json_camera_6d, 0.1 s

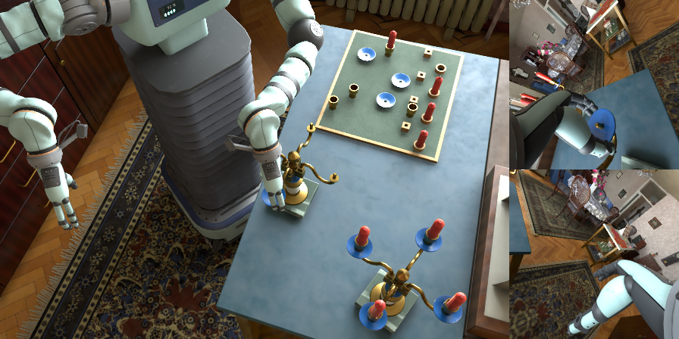R -386 75 1048, 6 50 86, 16 85 -50, 81, tips 12 -8 104, 17 86 105, 4 87 105. L 44 60 1174, 10 45 89, -30 -84 46, 58, tips 13 -3 104, 20 -74 105, 5 -74 106. Base. Camera 1258, -6 -50 -87
{"right": {"position": [-0.386, 0.075, 1.048], "rotation": [0.985, -0.173, 0.028, 0.164, 0.849, -0.503], "gripper": 0.081, "thumb": [0.012, -0.008, 0.104], "index": [0.017, 0.086, 0.105], "middle": [0.004, 0.087, 0.105]}, "left": {"position": [0.044, 0.060, 1.174], "rotation": [-0.947, 0.316, -0.049, -0.303, -0.836, 0.457], "gripper": 0.058, "thumb": [0.013, -0.003, 0.104], "index": [0.020, -0.074, 0.105], "middle": [0.005, -0.074, 0.106]}, "base": [0.000, 0.000, 0.000]}

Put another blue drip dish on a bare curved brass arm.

{"right": {"position": [-0.386, 0.076, 1.048], "rotation": [0.985, -0.173, 0.028, 0.164, 0.849, -0.503], "gripper": 0.081, "thumb": [0.012, -0.008, 0.104], "index": [0.017, 0.087, 0.105], "middle": [0.004, 0.087, 0.105]}, "left": {"position": [0.044, 0.060, 1.174], "rotation": [-0.947, 0.316, -0.049, -0.303, -0.836, 0.457], "gripper": 0.068, "thumb": [0.013, 0.001, 0.104], "index": [0.020, -0.080, 0.105], "middle": [0.005, -0.080, 0.106]}, "base": [0.000, 0.000, 0.000]}
